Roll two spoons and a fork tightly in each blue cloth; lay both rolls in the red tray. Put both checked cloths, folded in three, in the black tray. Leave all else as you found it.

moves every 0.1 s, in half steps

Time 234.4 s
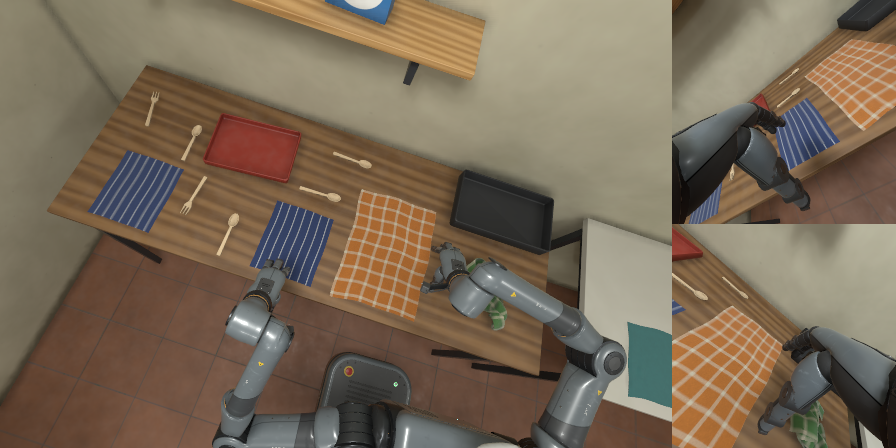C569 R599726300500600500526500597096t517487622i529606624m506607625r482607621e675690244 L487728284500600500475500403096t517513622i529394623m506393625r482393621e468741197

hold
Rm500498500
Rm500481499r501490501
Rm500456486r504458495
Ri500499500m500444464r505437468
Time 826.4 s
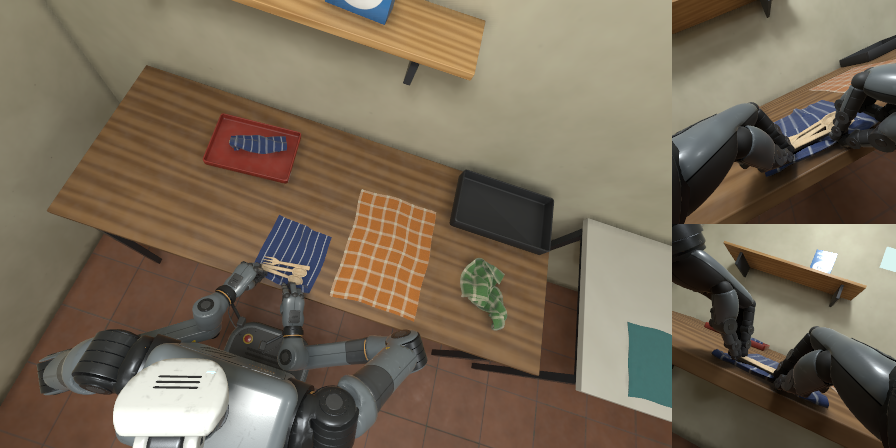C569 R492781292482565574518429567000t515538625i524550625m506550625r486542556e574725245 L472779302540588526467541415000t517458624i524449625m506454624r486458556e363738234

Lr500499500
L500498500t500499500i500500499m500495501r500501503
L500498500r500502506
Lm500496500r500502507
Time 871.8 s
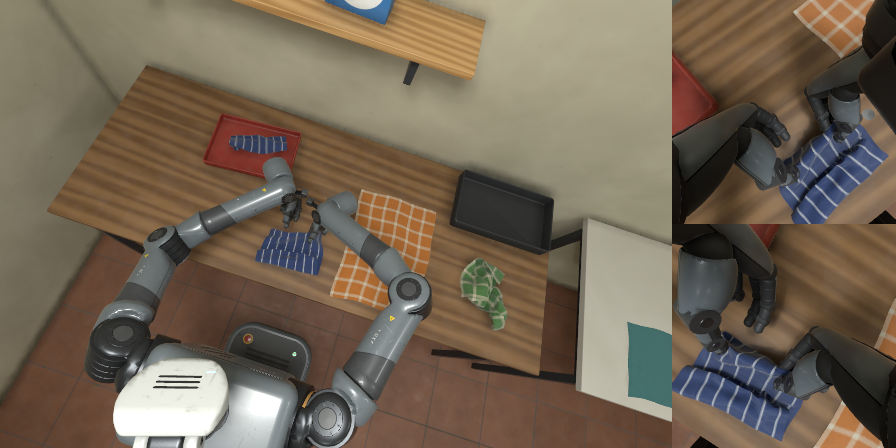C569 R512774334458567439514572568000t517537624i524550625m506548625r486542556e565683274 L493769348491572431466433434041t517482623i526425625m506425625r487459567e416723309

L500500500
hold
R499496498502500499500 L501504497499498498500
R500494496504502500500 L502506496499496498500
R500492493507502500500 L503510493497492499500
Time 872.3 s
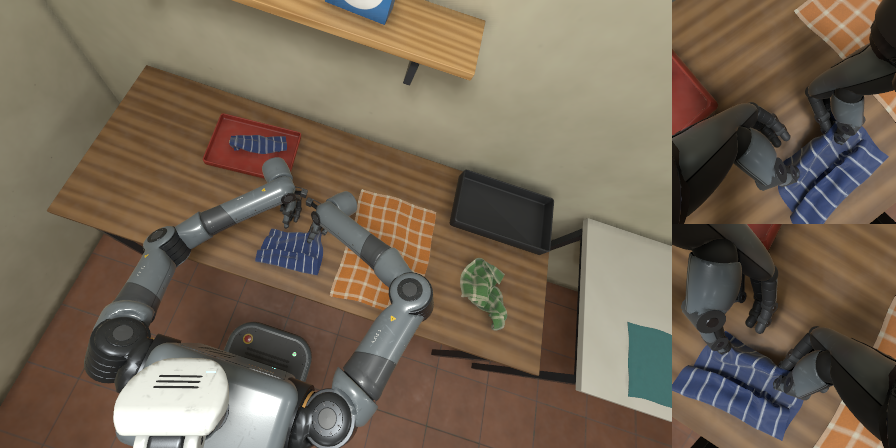C569 R512774334457567440514571569000t517537624i524550625m506548625r486542556e565682273 L493770347493572431466433434041t517482623i526425625m506425625r487459567e416723309

R499490491510502501500e514480489 L503512493496490498500
R498488489511502503500e517476485 L505514492498490497500e490508495
R498486489511504503500 L502514492498490497500
R498486489510504501500 L502514492496490498500
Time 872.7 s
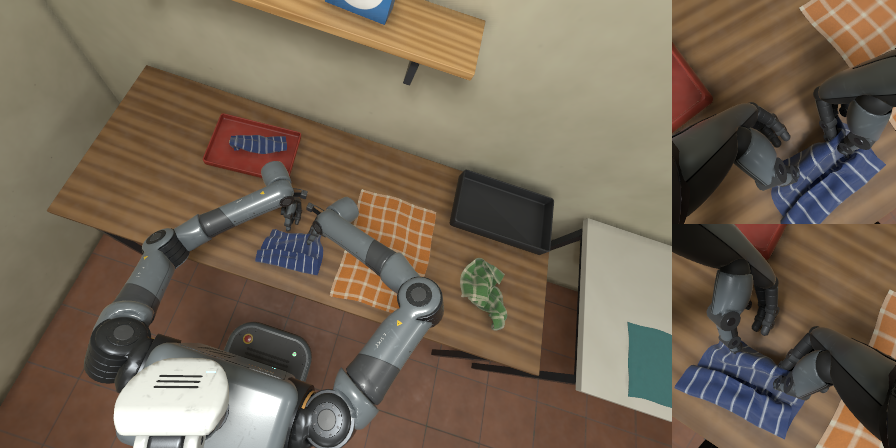C569 R512771332456571446515565574000t517537624i524550625m506548625r486542556e569677270 L494772346499571429470432433041t517482623i526425625m506425625r487459567e414725307

R496488490510502501500 L504514491496490498500
R498488489510502501500 L505512492498490497500
R498490489510502501500 L503514493498490497500
R497490492508502502500 L503512493496490498500
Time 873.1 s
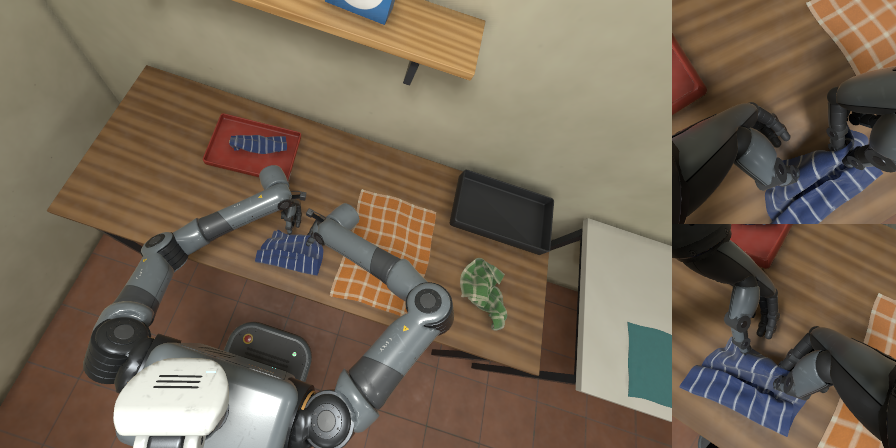C569 R511769330454575452516560579000t517537624i524550625m506548625r486542556e572674266 L495775344506569428473431432041t517482623i526425625m506425625r487459567e413728306

R497490492508502502500 L503510493497492499500
R499494494506502501500 L502508496499494498500
R500496496503502501500 L501506497
hold
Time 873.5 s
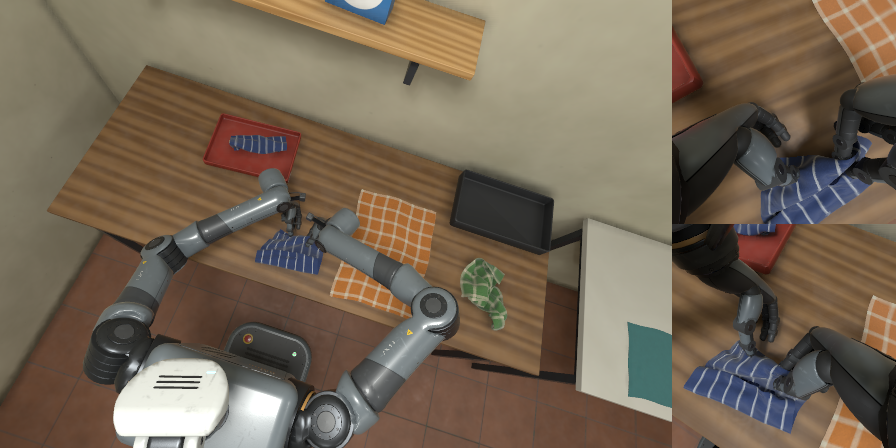C569 R511768329453577456517557581000t517537624i524550625m506548625r486542556e574672264 L496777343510568427476431432041t517482623i526425625m506425625r487459567e413729304

R500498500 L500500500
hold
hold
hold
hold
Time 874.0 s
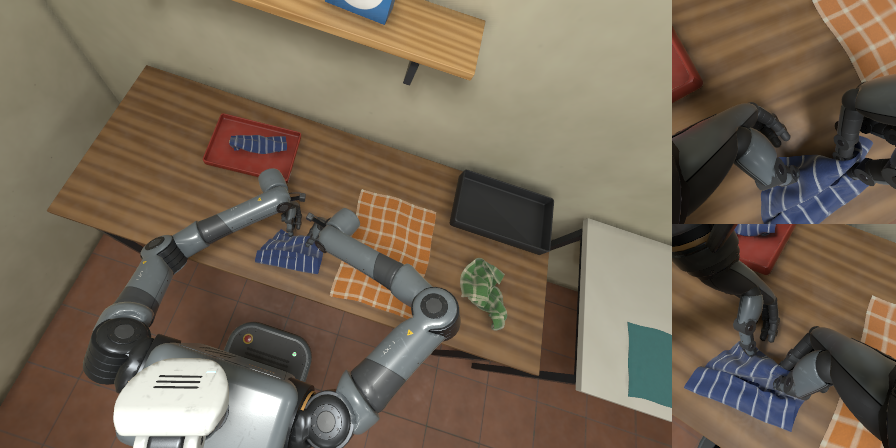C569 R511767329453577456517556581000t517537624i524550625m506548625r486542556e574672264 L496777343510568427476431432041t517482623i526425625m506425625r487459567e413729304

hold
R502500499504502502500 L502498496499496498500t500503501i500496500m500497500
R502500499506504506500 L503498493499494498500t500509501i501491500m500491500
R502500496507504507500 L505498490498492497500t500508500
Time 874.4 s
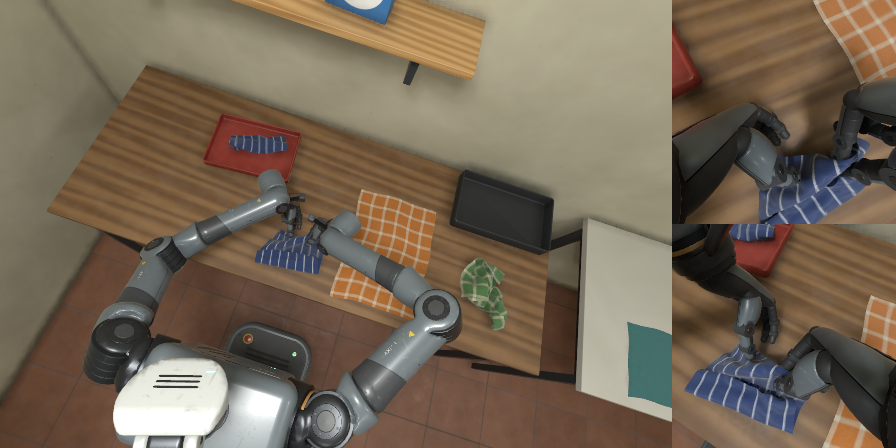C569 R511768329450577459517555582000t517537624i524550625m506548625r486542556e575672263 L496777342513567427477431432051t516487624i527419625m506419625r487459567e412730304

R502500496507504507500 L507496489499490494500
R503500498509506506500 L508496486499490494500
R502500499507506507500 L508496486497490495500
R502500499506504506500 L508498486497490495500
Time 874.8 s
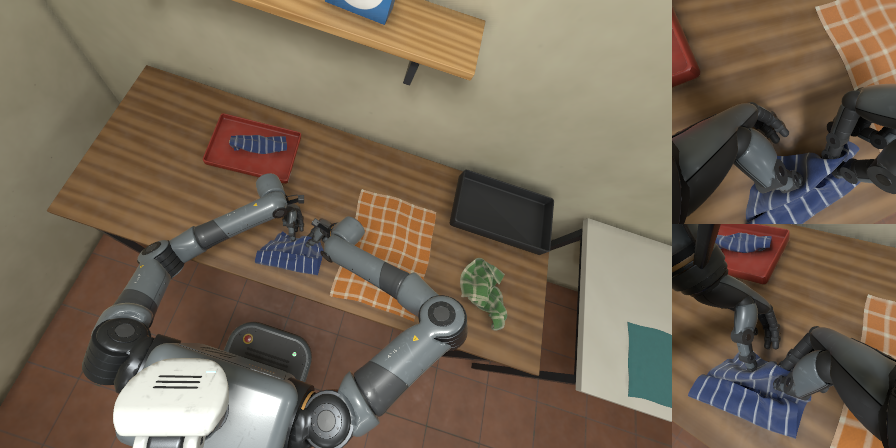C569 R511768329445576465517551584000t517537624i524550625m506548625r486542556e578673260 L498776339521565427479430431058t516490624i527416625m506416625r487459567e410732302

L508498486499490494500
R501500497501502502500 L507498484500492496500
R499500498 L505498485499494498500
L502500485499498498500
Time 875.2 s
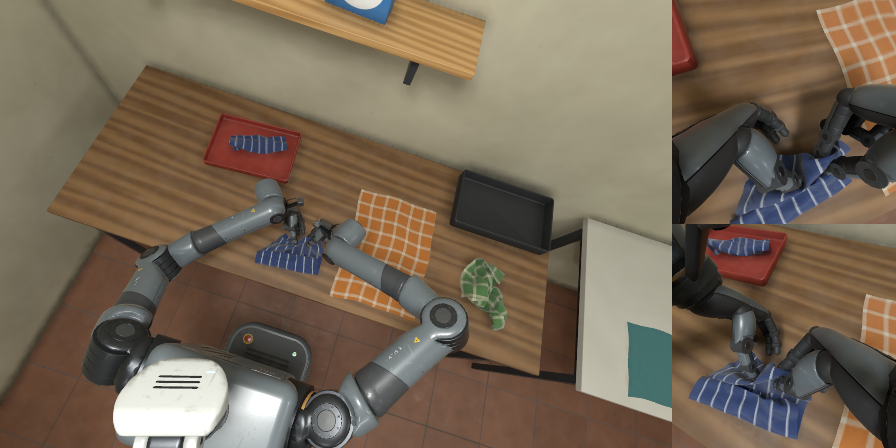C569 R511768329444576467518550585000t517537624i524550625m506548625r486542556e579673259 L500776336527564428481431431058t516490624i527416625m506416625r487459567e408735299

L501500483
L498500482
L497500480
L496500482
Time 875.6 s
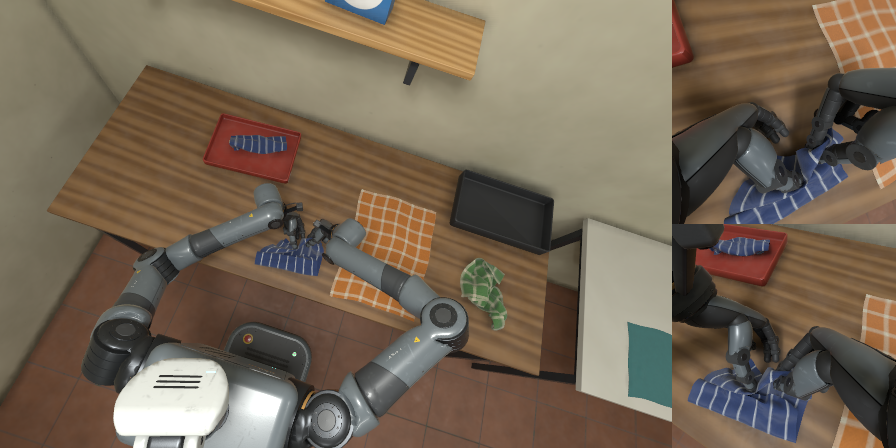C569 R511768329444576467517550585000t517537624i524550625m506548625r486542556e579673259 L500776333527564428481431431058t516490624i527416625m506416625r487459567e406736298

L497500483
L495500484
L495500484
L495500484
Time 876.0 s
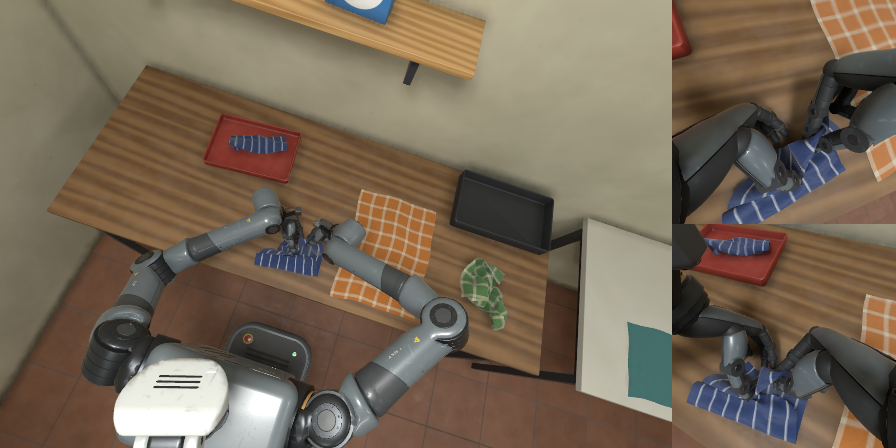C569 R511768329444576467517550585000t517537624i524550625m506548625r486542556e579673259 L499776329527564428481431431058t516490624i527416625m506416625r487459567e404738296

L496498486
L496500490
hold
L499500498
hold
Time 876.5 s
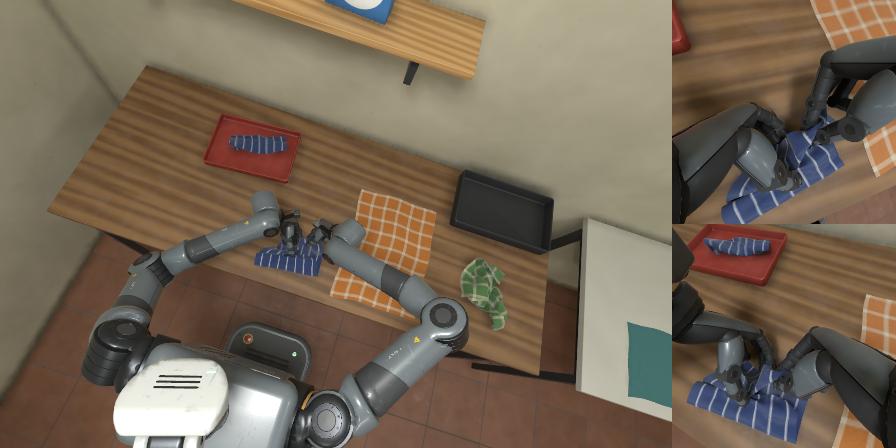C569 R511768329444576467517550585000t517537624i524550625m506548625r486542556e579673259 L498776327527564428480431431058t516490623i527416625m506416625r487459567e403738295

hold
R500500500506500499500
R502500499512500497500 L501498502500502500500
R502500499518502496500e509498488 L502498503500504500500
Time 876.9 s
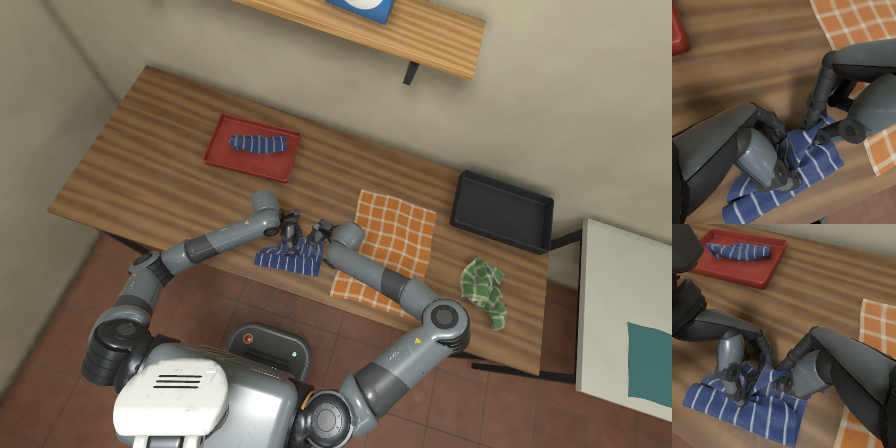C569 R511768329445579472518544588000t517537624i524550625m506548625r486542556e579673258 L498776327526564428480431431058t516490623i527416625m506416625r487459567e403738295

R501502497523502495500 L505500504500506500500
R501502497526500496500 L503500505501506502500
R502502496527502495500 L503500505501506502500
R502502496527502495500 L503498505500506500500
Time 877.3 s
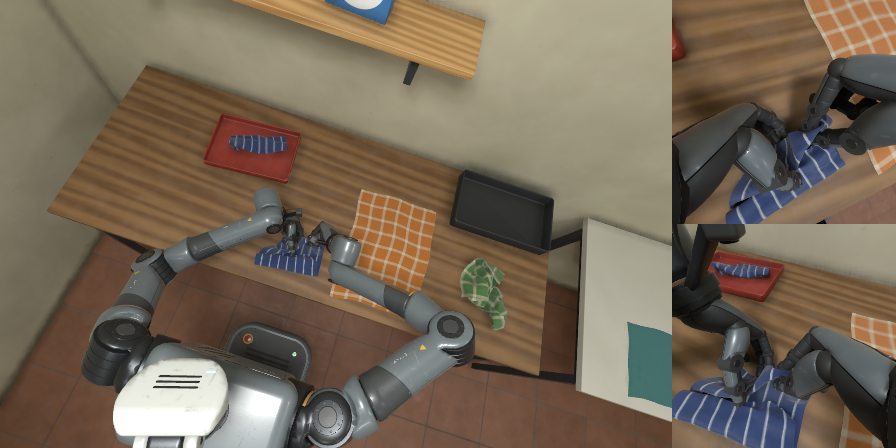C569 R512768329448585488521526594000t516537624i524550625m506548625r486542556e583677252 L499776328523564427477431432058t516490623i527416625m506416625r487459567e405737297

R501502497527502495500 L502498503500506500500
R502502499527500495500 L500500504500506500500
R502502499527500495500 L502500503500508500500
R501502497527502495500 L503498505500506500500
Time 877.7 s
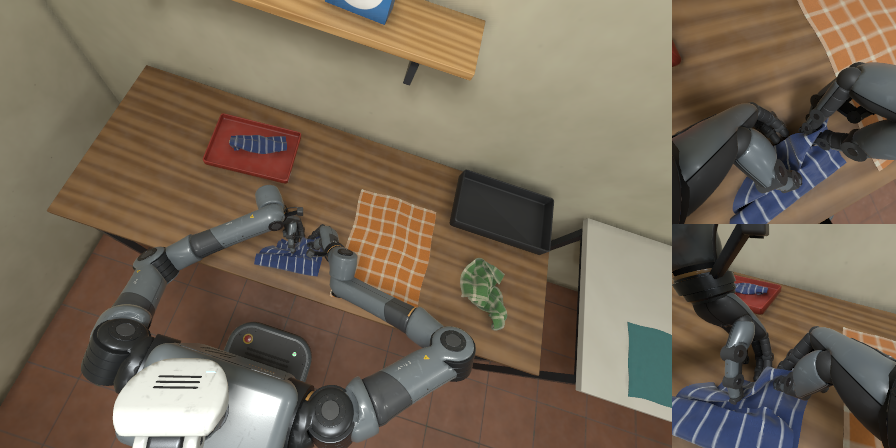C569 R512769329452588505522507597000t516537624i524550625m506548625r486542556e587688244 L499775329519564426474431433058t516490623i527416625m506416625r487459567e407736298

R502502496527502495500 L503498505501506502500
R503502498526502496500e505542471 L502500503501506502500
R502502499521500496500 L501500502
R500502500515500498500 L499500503500502500500
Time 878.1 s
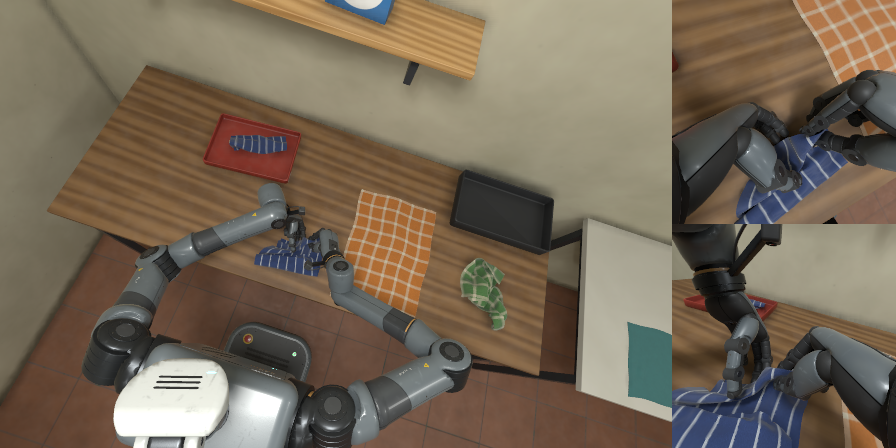C569 R513769329455587519523491597000t516537624i524550625m506547625r486542556e589697238 L499775330516565426472431434058t516490623i527416625m506416625r487459567e408735299

R498502501509500499500 L499500503500502500500
R500502500504500500500
hold
hold
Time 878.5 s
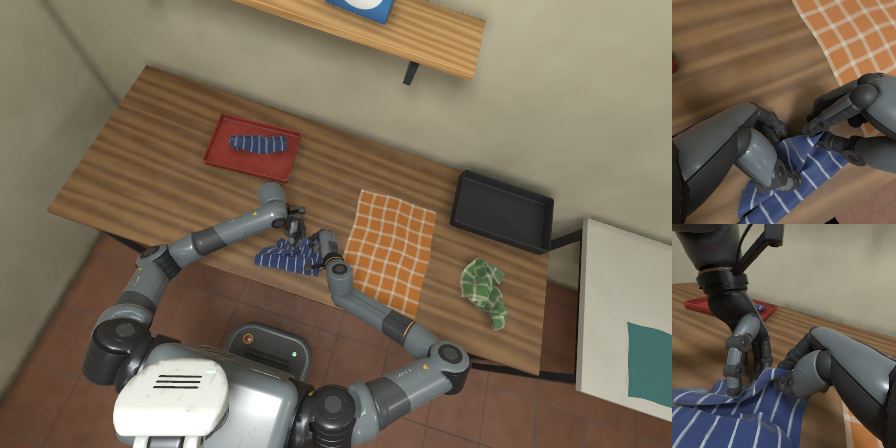C569 R513770329456587523523486596000t516537624i524550625m506547625r486542556e589700237 L499775330515565425472431434058t516490623i527416625m506416625r487459567e408735299

hold
hold
L503500501500506500500
L507500500500512500500
L510500501500518500500
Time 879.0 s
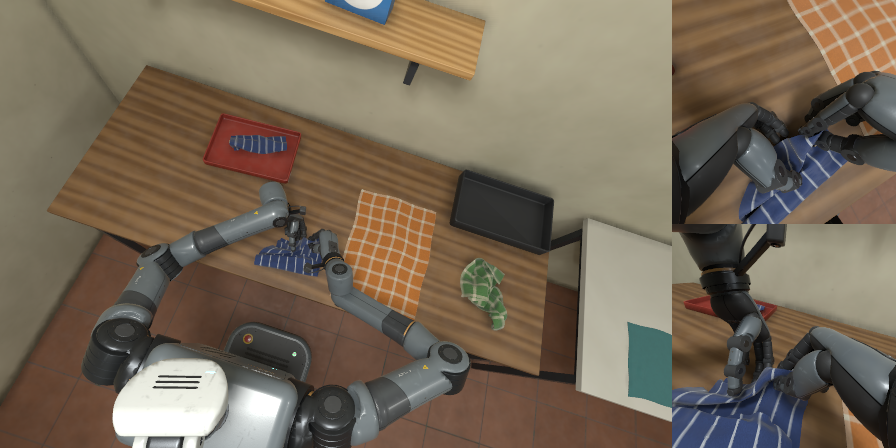C569 R513770329456587523523487596000t516537624i524550625m506547625r486542556e589700237 L500775330513565425470431435058t516490623i527416625m506416625r487459567e410734300

L513500502500524500500
L513500502500526500500
L513500499501526502500
L512500500501526502500
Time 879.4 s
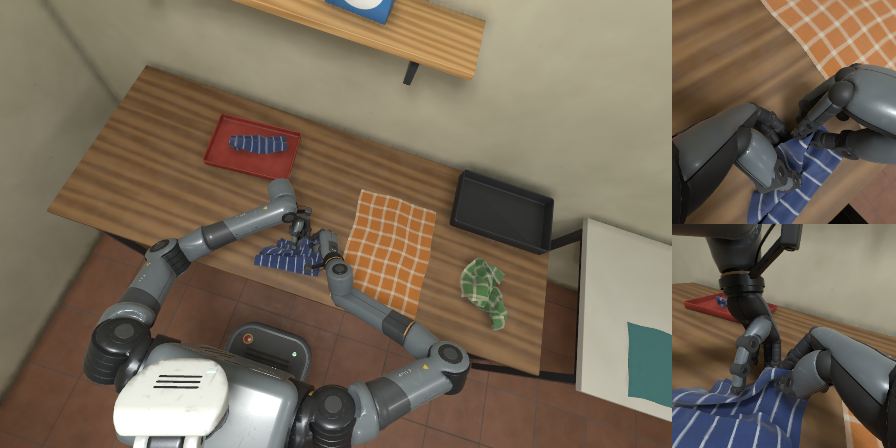C569 R513770329456587523523487596000t516537624i524550625m506547625r486542556e589700237 L502776331500565424459430441058t516490623i527416625m506416625r487459567e416731303

L513500499502526499500
L512500500502526499500
L510500496501524502500
L506500491501518502500
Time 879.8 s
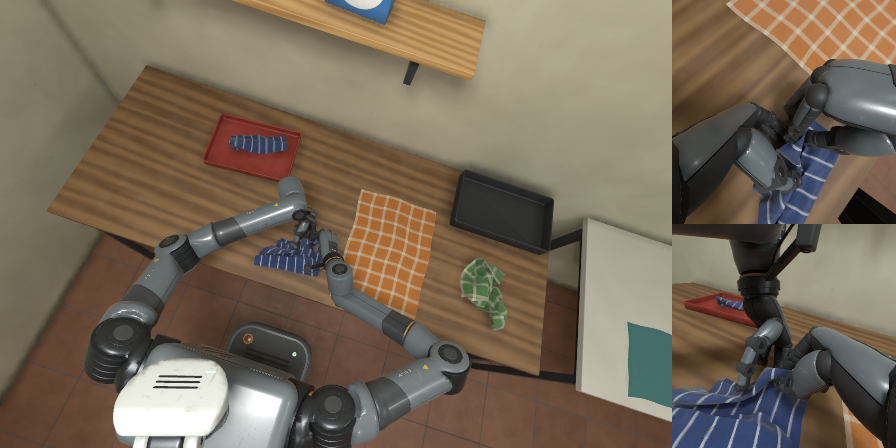C569 R513770329456587523523487596000t516537624i524550625m506547625r486542556e589700237 L504776330483565426448430451058t516490623i527416625m506416625r487459567e422727305

L505500485500512500500
L499500484500508500500
L495500484
L493500485
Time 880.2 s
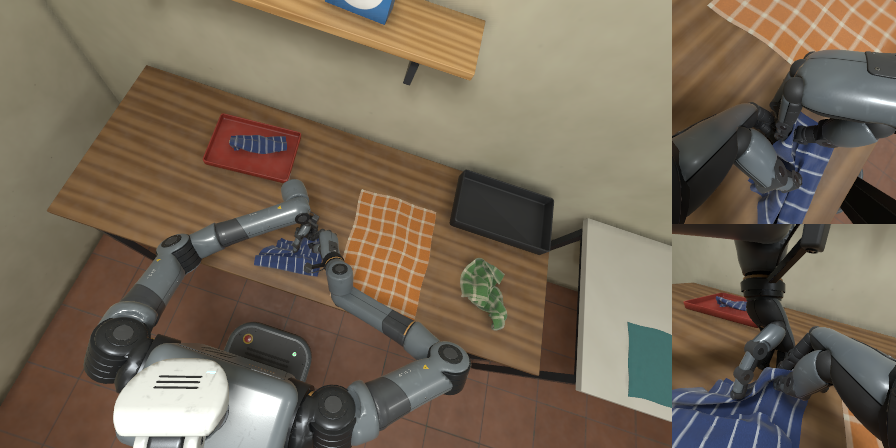C569 R513770329456587523523487596000t516537624i524550625m506547625r486542556e589700237 L504776327478565427445430454058t516490623i527416625m506416625r487459567e422728305

L491500485
L492500486
L492500491
L494500494
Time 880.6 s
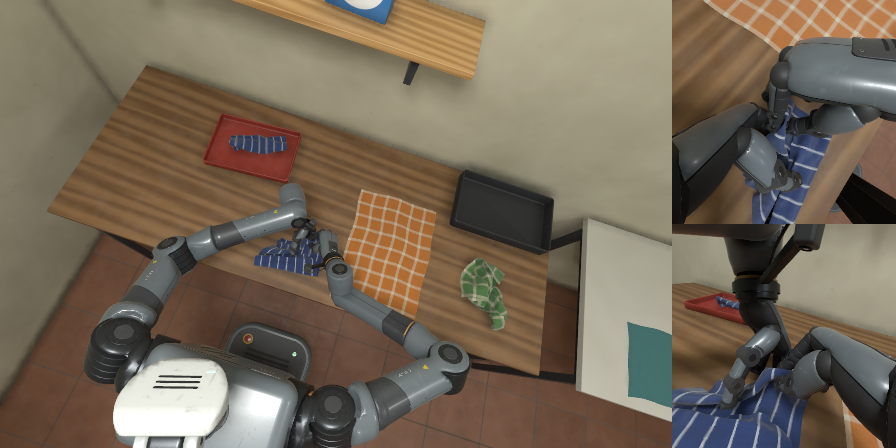C569 R513770329456587523523487596000t516537624i524550625m506547625r486542556e589700237 L502776324478565427445430454058t516490623i527416625m506416625r487459567e419729304

L497500495
hold
hold
hold
L493496500500496500500
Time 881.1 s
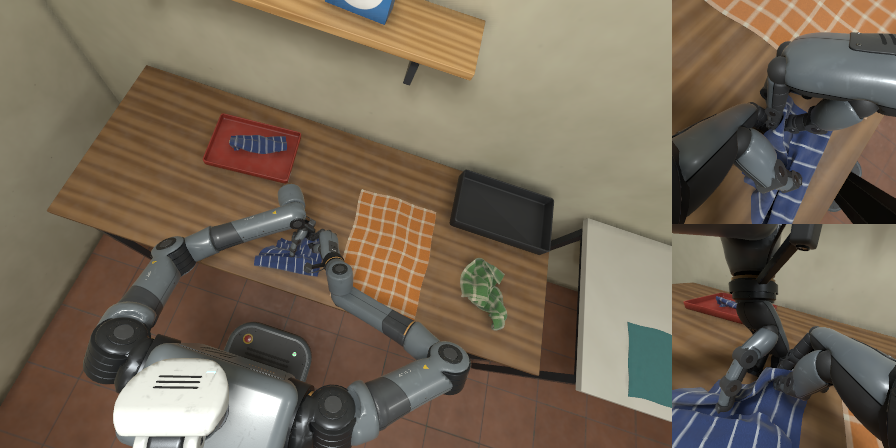C569 R513770329456587523523487596000t516537624i524550625m506547625r486542556e589700237 L502776324478565427445430454058t516490623i527416625m506416625r487459567e419730304

L485494498501492502500
L480494498503490501500
L481494500503488501500
L481494500501488502500
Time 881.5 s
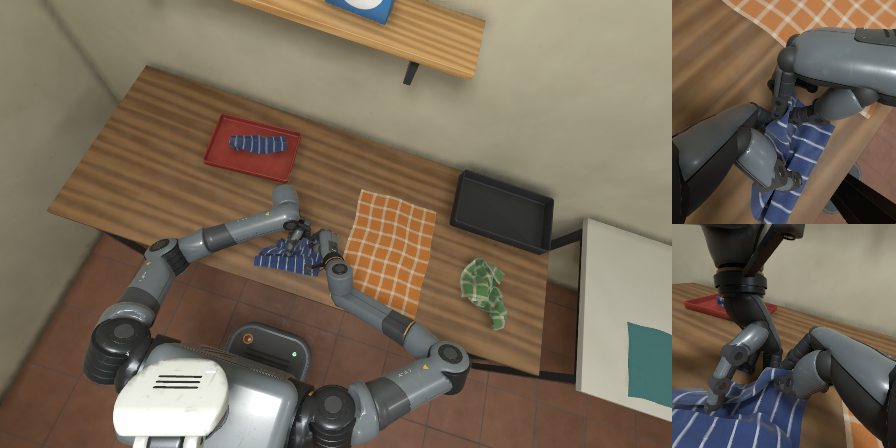C569 R513770329456587523523487596000t516537624i524550625m506547625r486542556e589700237 L498775324483566427449431449058t516490623i527416625m506416625r487459567e414731303

L482494502502488503500
L483492503502486503500
L482494502501484502500
L482494502501484502500
